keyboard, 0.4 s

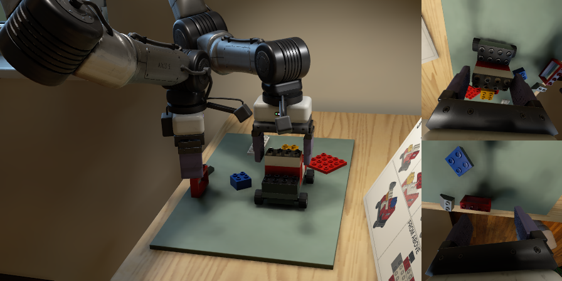R -62 450 994, 0 100 0, 4 0 -100, 80. L 105 440 981, 0 100 0, -96 0 28, 77. Base. Camera 537, -2 38 92, 100 6 0

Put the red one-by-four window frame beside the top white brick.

R> d5 r3 w28 e16 L> d33 r30 w42 e1
